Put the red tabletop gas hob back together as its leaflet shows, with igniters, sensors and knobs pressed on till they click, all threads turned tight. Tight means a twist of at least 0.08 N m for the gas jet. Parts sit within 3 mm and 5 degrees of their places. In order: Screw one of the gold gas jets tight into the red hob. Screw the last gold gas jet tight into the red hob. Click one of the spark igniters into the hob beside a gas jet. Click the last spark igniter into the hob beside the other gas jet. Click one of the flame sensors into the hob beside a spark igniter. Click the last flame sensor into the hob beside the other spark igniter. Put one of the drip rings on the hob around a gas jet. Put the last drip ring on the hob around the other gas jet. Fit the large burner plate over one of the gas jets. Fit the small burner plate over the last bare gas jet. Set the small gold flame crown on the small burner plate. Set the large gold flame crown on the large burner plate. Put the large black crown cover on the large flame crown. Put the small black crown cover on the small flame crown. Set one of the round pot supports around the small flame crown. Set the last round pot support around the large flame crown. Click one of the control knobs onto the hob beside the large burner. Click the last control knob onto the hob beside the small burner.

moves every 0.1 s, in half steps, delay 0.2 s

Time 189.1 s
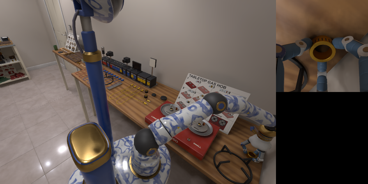C533 R664677358504600497574494433039t500473646i524514646m476514646e584588363

R483426510500494502500t500510496
R466416519502488502500t500511495i486493494m514492494
R450414531502484502500t500513495i485492493m515491493e448434517
R429424544500480502500i484491493m516490493
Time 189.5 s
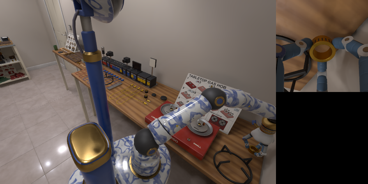C533 R662663360504600497576495435039t500473646i525514646m476514646e581582363

R413442554501480504500
R403462560501480504500
R398476563501480504500
R396488565501480504500
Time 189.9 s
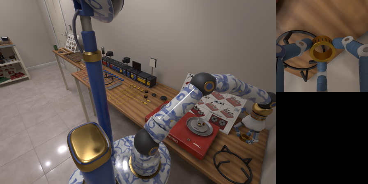C533 R646649369504600499584496446038t500474646i524514646m476514646e567566367

R396496565501480504500
R398500563501480504500
R399500560501480504500
R411500555501480504500
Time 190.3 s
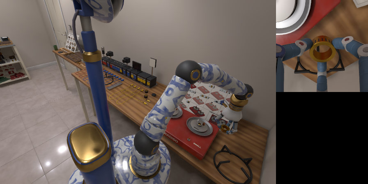C533 R627647381503600500590497457038t500474646i524514646m476514646e550554369

R426500547501482504500
R444500536499484504500
R459500524499488504500
R476500513
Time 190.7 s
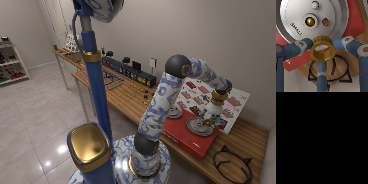C533 R607647393501600500596499472038t500473646i524514646m476514646e539548367

R487498508
hold
hold
hold
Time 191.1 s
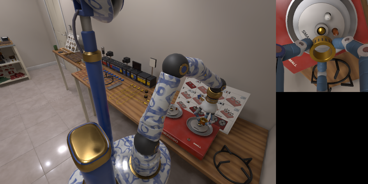C533 R602647396500600500597500475038t500473646i524514646m476514646e536547366

R494516515501500494500
R488530528502500486500
R489534522
R497528506
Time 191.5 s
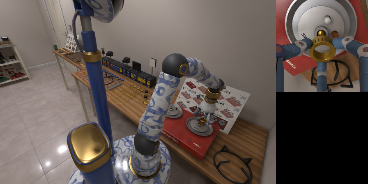C533 R602649398503600500597497475038t500473646i524514646m476514646e535547367

R500524500
R500520500
R500512500
R500504500500500498500
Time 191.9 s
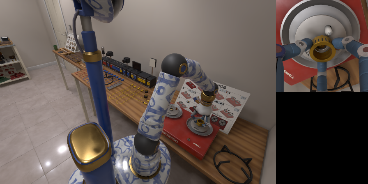C533 R601655399506600500597494475038t500473646i524514646m476514646e535548369

hold
hold
R502504498
R502510498
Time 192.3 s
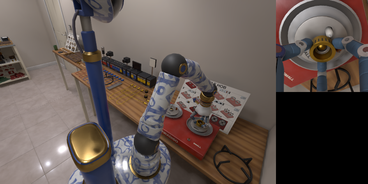C533 R601656399507600500597493475038t500473646i524514646m476514646e535548370

R500512500
R500508500
hold
hold
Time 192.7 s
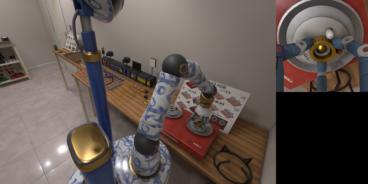C533 R601658399507600500597493475038t500474646i524514646m476514646e536549370

Rt500506498i492495497m509495497
Rt500499500i499500500m501500500
Ri501500500m499500500
Rt500499500i501501500m498501500
R500502500t500498500i501501500m498501500
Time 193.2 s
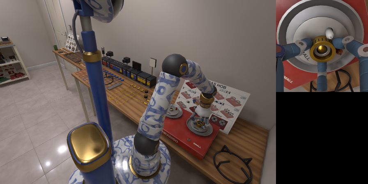C533 R601658399507600500597493475039t500473646i525514646m476514646e536549370

Rt500497500i502501500m498501500
Rt500494500i504503500m496502500
Ri503502500m496502500
hold
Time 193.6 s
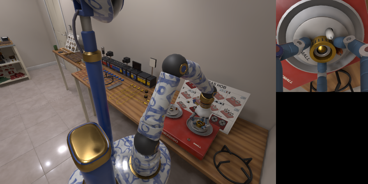C533 R601659399507600500597493475046t500470646i527516646m473515647e536549370

hold
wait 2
R500480500t500494500i505503500m495503500
R496460503t500491500i508505500m492504500
R478454517i507504500m493504500
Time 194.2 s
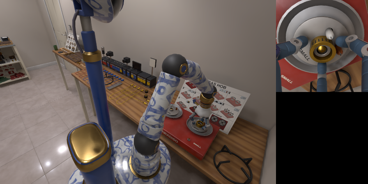C533 R601658399507600500597493475053t500465646i530517647m470517647e536549370

R455460539
R430472562500500502500i502501500
R414482577
R404490582
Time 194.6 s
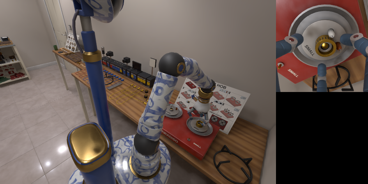C533 R597650403507600500597493475070t500457646i537521647m463521647e531546367

R401494586501498504500
R399498587
R399500587501498504500
R401500586
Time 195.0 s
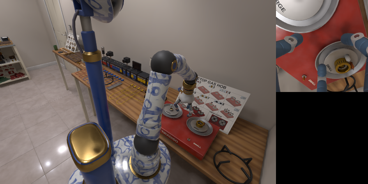C533 R580648417507600500597493475071t500457646i537522647m463522647e524545368

R401500586501500504500
R401500586
R403502584501498504500e470520545
R411504575
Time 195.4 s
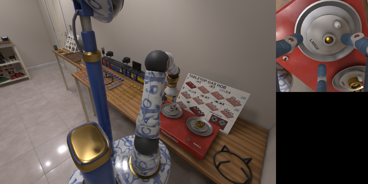C533 R556648438505600500597495476071t500457646i537522647m462522647e519546374

R424506565
R444506548503500504500
R462508533
R478506519
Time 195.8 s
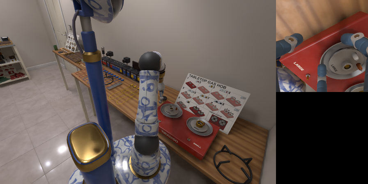C533 R538648454504600499597496477071t500457646i537522647m462522647e513551383

R489504510
R497500505
hold
hold
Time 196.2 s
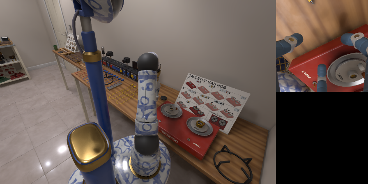C533 R532650459502600500597498477071t500456646i537522647m462522647e512553387

hold
B500501500
B499503500
B499507500
B499510500
B498512500
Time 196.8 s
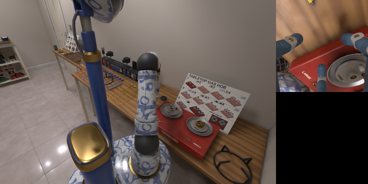C533 R531650459502600500597498477071t500456646i537522647m462522647e512553387

B497515500
B497518500
B497521500
B497523500
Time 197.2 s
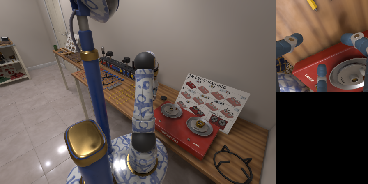C533 R528650463502600500597498477071t500456646i537522647m462522647e508553390

B496525500
B495528500
B495531500
B495533500
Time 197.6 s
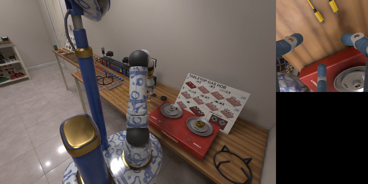C533 R521650470502600500597498477071t500456646i537522647m462522647e501553397

B495534500
B494537500
B494539501
B493541500
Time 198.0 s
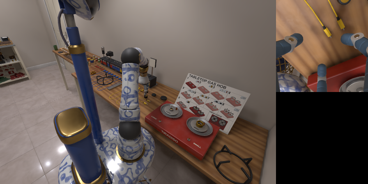C533 R511650479502600500597498477071t500456646i537522647m462522647e491553407

B493542500
B493544500
B493545500
B493546500
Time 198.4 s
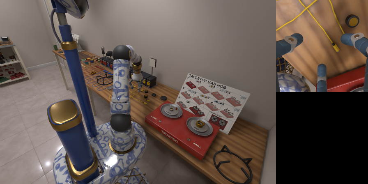C533 R499650491502600500597498477071t500456646i537522647m462522647e479553419

B493547500
B492548500
B492549500
B492550501
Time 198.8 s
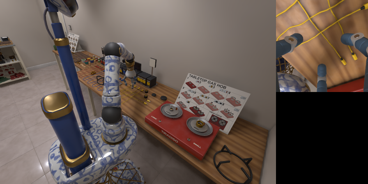C533 R487650503502600500597498477071t500456646i537522647m462522647e465553433

B492550501
B492550500
B492550500
B492551500
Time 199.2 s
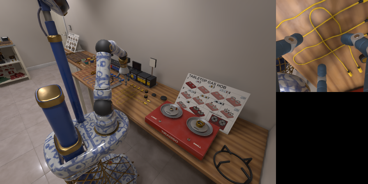C533 R470650520502600500597498477071t500456646i537522647m462522647e450553447

B492551500
B492550500
B493549500
B493548500
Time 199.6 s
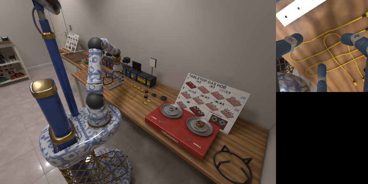C533 R456650533502600500597498477071t500456646i537522647m462522647e435553463

B492547500
B492546500
B493546500
B493545501
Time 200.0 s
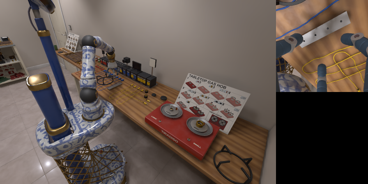C533 R442650548502600500597498477071t500456646i537522647m462522647e420553477

B493542501
B494540500
B494539500
B494538500
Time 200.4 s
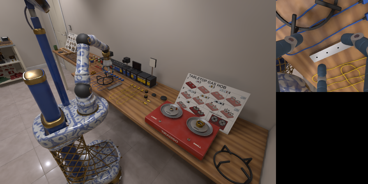C533 R426650563502600500597498477071t500456646i537522647m462522647e407553490

B494536500
B495533500
B495531500
B496529500
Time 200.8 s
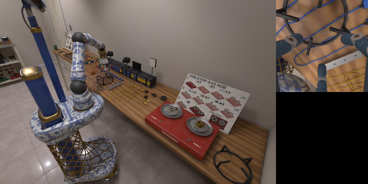C533 R415650574502600500597498477071t500456646i537522647m462522647e395553502

B496526500
B496523500
B496521500
B497519500
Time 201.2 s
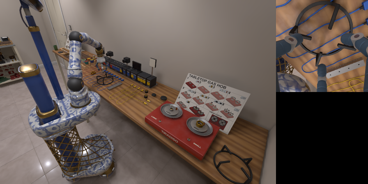C533 R407650582502600500597498477071t500456646i537522647m462522647e386553510

B498516500
B498513500
B498510500
B499507500
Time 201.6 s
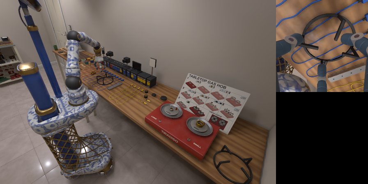C533 R400650589502600500597498477071t500456646i537522647m462522647e381553516

B500505500
hold
hold
hold
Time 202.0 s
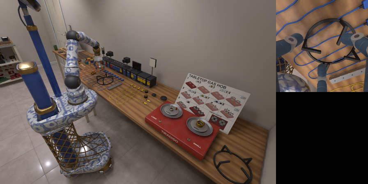C533 R398650591502600500597498477071t500456646i537522647m462522647e378553518

hold
hold
R488504512
R473508524
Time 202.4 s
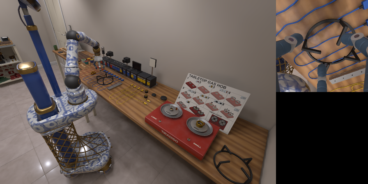C533 R398650591502600500597498477071t500456646i537522647m462522647e378553519

R459516538
R448520548500500502500
R436524559
R423528571
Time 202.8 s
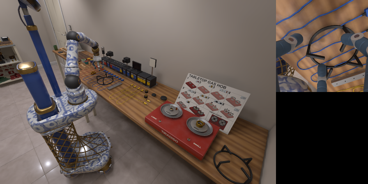C533 R393651596502600500597498477071t500456646i537522647m462522647e376555522

R418530576500498502500
R418530576
R427528569
R435524557502500502500
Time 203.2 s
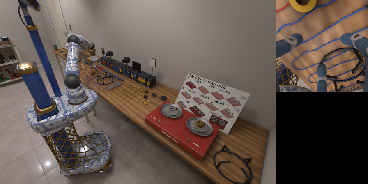C533 R378657609501600499597499478071t500456646i537522647m462522647e371565533

R451516543
R466512531
R481506521
R489504512
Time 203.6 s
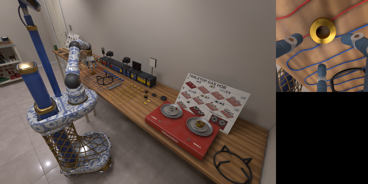C533 R364662622501600499598499478071t500456646i537522647m462522647e366578543

hold
hold
hold
R513506494
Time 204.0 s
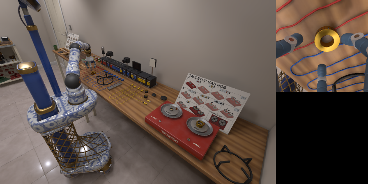C533 R361663625500600500598500478071t500456646i537522647m462522647e365582545

R525516489
R521530491
R508542497
R502546500
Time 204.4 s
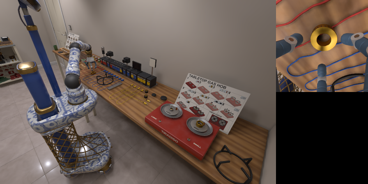C533 R364666623500600500598500478071t500456646i537522647m462522647e366581545

R500544500
R500534500
R500522500
hold
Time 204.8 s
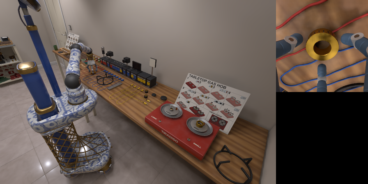C533 R365674623500600500598500478071t500456646i537522647m462522647e366584546

hold
hold
Rt500505500i496497500m504498500
hold
Ri496497500m504498500
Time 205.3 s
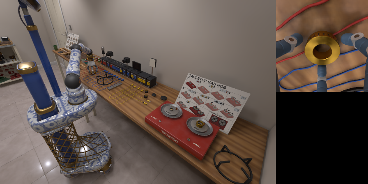C533 R365677623500600500598500478071t500457646i537522647m462522647e366585547

Rt500504500i496498500m504497500
Rt500504500i496498500m504497500
Rt500504500i496498500m504497500
Rt500504500i499500500m505498500
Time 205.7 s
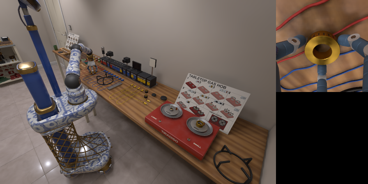C533 R365677623500600500598500478059t500462646i533519647m467519647e366585547

Rt500504500m505498500
Rt500502500i496498499m504498499
Rt500507498i488493497m509494497
Rt500511496i482490494m515491494
Rt500513496i482490493m517490493
R500500498
Ri483491494
hold
